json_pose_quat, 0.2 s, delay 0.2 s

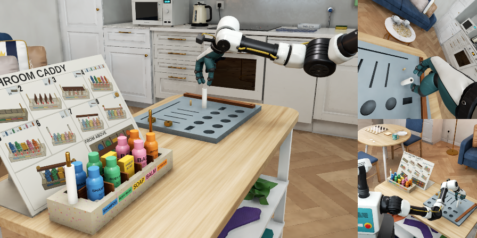R 466 -688 121, 0 1 -100, 42 -91 -1, 29, tips 15 24 124, 24 68 126, 7 69 125, -10 40 66, -21 40 59. Base. Camera 727 643 429, -11 -94 -32, -99 12 -1
{"arm": {"position": [0.466, -0.688, 0.121], "rotation": [0.003, -0.976, -0.217, -0.001], "gripper": 0.029, "thumb": [0.015, 0.024, 0.124], "index": [0.024, 0.068, 0.126], "middle": [0.007, 0.069, 0.125], "ring": [-0.010, 0.040, 0.066], "little": [-0.021, 0.040, 0.059]}, "base": [0.000, 0.000, 0.000]}

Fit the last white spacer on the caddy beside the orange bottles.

{"arm": {"position": [0.466, -0.688, 0.118], "rotation": [0.002, -0.976, -0.217, -0.001], "index": [0.024, 0.069, 0.126], "ring": [-0.010, 0.041, 0.066], "little": [-0.022, 0.040, 0.058]}}
